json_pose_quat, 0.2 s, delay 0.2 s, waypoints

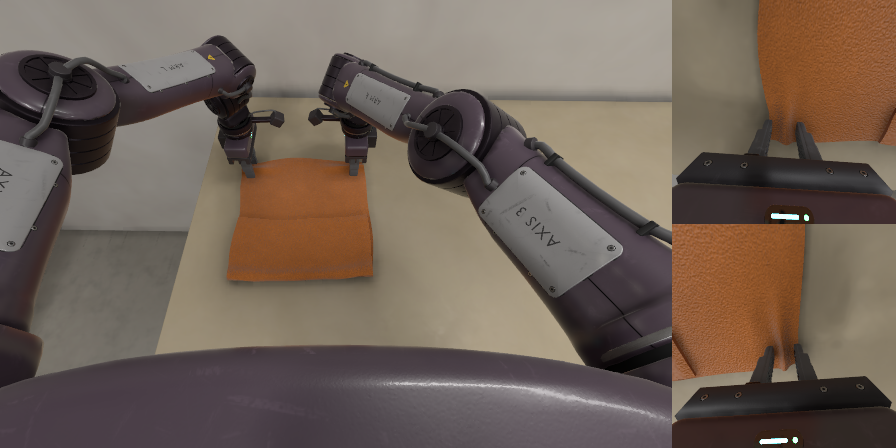R 638 -42 215, 0 0 -100, 100 0 0, 28. L 634 208 215, 0 0 -100, -100 1 0, 33. Base. Head 0 60. Camera 122 1 830, 50 0 -87, 0 -100 0
{"right": {"position": [0.638, -0.042, 0.215], "rotation": [0.000, -0.708, -0.706, -0.001], "gripper": 0.028}, "left": {"position": [0.634, 0.208, 0.215], "rotation": [0.000, -0.705, 0.709, 0.000], "gripper": 0.033}, "base": [0.000, 0.000, 0.000], "head": [0.000, 1.049]}

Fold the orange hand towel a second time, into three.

{"right": {"position": [0.637, -0.042, 0.213], "rotation": [0.001, -0.708, -0.707, 0.002], "gripper": 0.022}, "left": {"position": [0.634, 0.208, 0.212], "rotation": [-0.002, -0.705, 0.709, 0.002], "gripper": 0.022}, "head": [-0.002, 1.050]}
